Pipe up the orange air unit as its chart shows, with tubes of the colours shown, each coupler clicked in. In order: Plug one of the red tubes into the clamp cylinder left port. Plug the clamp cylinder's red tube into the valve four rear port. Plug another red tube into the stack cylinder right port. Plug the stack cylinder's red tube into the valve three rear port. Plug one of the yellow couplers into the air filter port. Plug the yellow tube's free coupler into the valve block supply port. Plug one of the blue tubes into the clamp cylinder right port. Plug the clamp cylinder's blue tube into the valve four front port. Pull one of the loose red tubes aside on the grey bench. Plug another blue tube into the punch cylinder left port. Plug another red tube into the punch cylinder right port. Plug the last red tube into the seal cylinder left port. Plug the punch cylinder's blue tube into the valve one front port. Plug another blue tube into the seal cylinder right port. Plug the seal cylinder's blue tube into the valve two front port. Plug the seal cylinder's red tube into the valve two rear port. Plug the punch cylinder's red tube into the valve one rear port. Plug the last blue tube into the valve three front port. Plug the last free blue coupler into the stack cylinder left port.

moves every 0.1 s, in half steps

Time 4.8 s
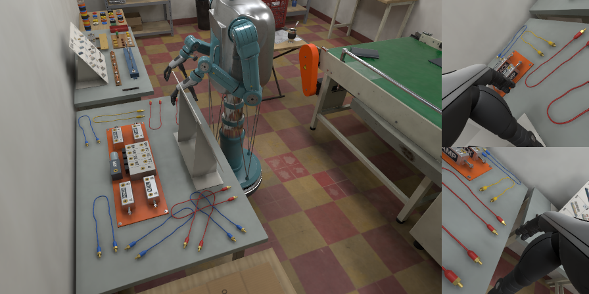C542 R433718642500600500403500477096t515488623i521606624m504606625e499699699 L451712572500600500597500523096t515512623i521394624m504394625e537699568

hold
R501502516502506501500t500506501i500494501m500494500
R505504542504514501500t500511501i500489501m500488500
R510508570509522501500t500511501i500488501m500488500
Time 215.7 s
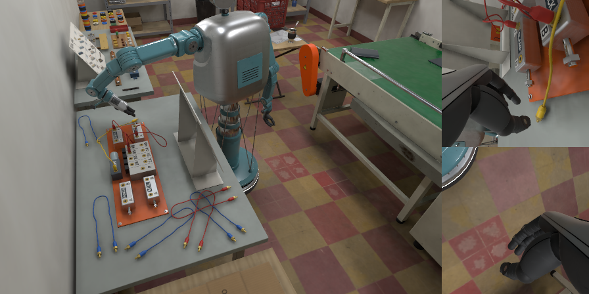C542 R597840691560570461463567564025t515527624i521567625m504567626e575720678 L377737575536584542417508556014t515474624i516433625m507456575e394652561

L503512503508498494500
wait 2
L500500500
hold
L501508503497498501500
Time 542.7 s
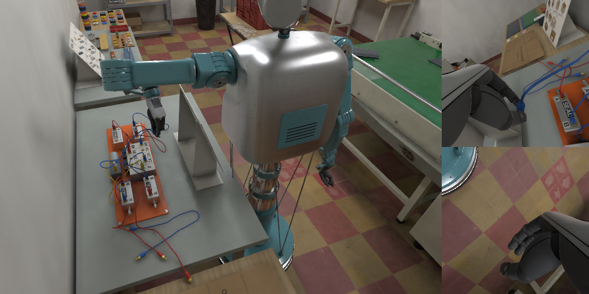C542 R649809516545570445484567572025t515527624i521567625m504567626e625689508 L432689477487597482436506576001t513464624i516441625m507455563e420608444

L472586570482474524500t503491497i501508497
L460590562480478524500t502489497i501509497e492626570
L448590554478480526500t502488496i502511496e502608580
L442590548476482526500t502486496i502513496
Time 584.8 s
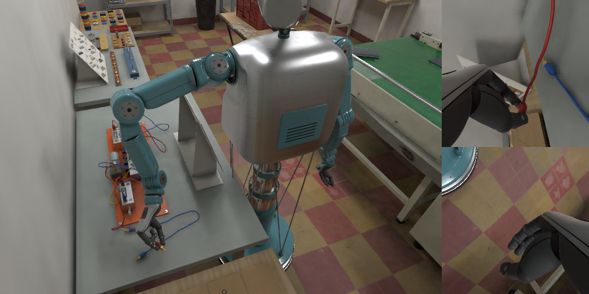C542 R649809516545570445484567572025t515527624i521567625m504567626e625689508 L444733381549573453562509578003t513468624i517444626m506455563e424630437

hold
hold
hold
hold
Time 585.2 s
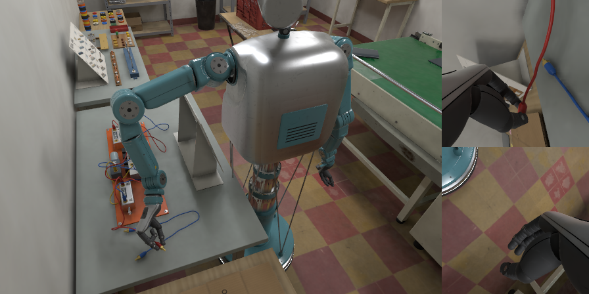C542 R649809516545570445484567572025t515527624i521567625m504567626e625689508 L444733381549573453562509578003t513468624i517444626m506455563e424630437

hold
hold
hold
hold
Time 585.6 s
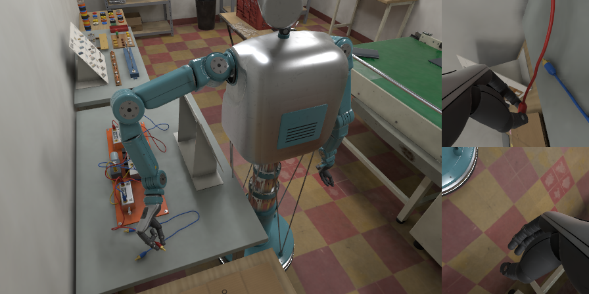C542 R649809516545570445484567572025t515527624i521567625m504567626e625689508 L444733381549573453562509578003t513468624i517444626m506455563e424630437

hold
hold
hold
hold
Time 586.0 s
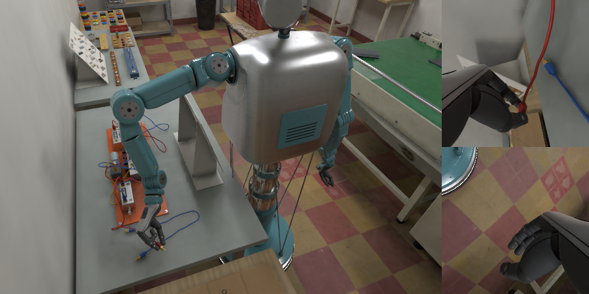C542 R649809516545570445484567572025t515527624i521567625m504567626e625689508 L444733381549573453562509578003t513468624i517444626m506455563e424630437

hold
hold
hold
hold
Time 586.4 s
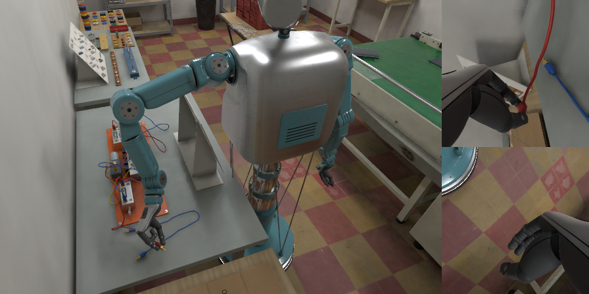C542 R649809516545570445484567572025t515527624i521567625m504567626e625689508 L444733381549573453562509578003t513468624i517444626m506455563e424630437

hold
Lt501490498
hold
hold
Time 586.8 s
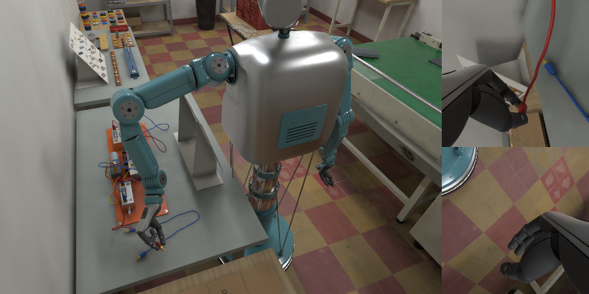C542 R649809516545570445484567572025t515527624i521567625m504567626e625689508 L444733381549573453562509578003t512468625i517444626m506455563e424630437

hold
hold
hold
hold
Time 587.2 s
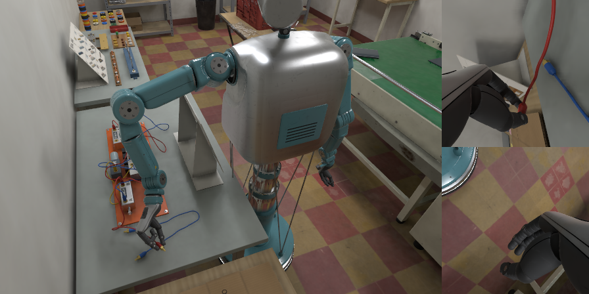C542 R649809516545570445484567572025t515527624i521567625m504567626e625689508 L444733381549573453562509578003t512467625i517444626m506455563e424630437

hold
hold
hold
hold
